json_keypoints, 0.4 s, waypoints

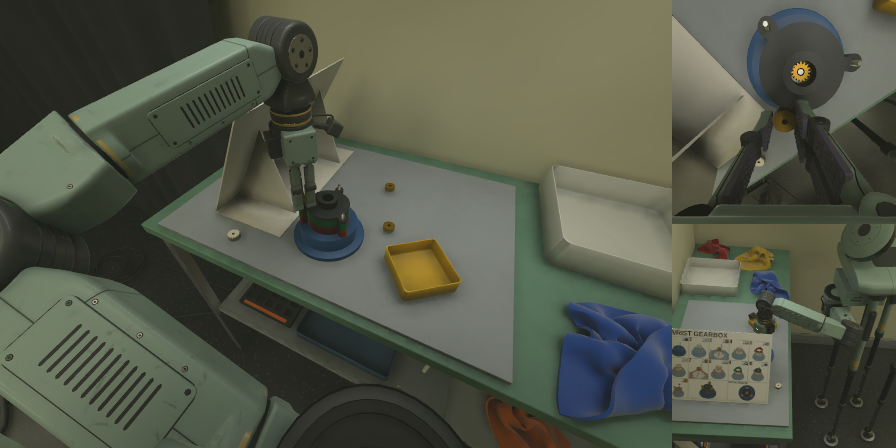R 602 218 128, 0 0 -100, -75 -66 0, 25. Base. Head 18 45. Camera 233 25 458, 67 22 -71, 31 -95 0
{"arm": {"points": [602.3, 218.0, 247.6, 619.1, 232.6, 127.6, 585.7, 203.2, 127.6]}, "base": [0.0, 0.0, 0.000], "head": [0.314, 0.786]}

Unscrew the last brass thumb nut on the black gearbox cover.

{"arm": {"points": [601.1, 217.7, 247.5, 617.7, 242.5, 127.5, 584.9, 192.8, 127.5]}, "base": [0.0, 0.1, 0.000], "head": [0.313, 0.786]}
